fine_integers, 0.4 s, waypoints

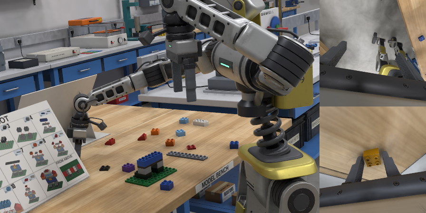R 555 -462 20, 20 -1 -98, 3 100 0, 41. L 311 290 380, 0 0 -100, 0 -100 0, 110. Base. Camera 594 1448 628, -18 -96 -23, -97 21 -8
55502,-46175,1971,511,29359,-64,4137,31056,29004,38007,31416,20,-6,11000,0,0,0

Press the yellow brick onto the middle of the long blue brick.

55501,-46147,2372,501,29357,-76,0,31057,29005,38003,31416,21,-7,11000,1,0,-2
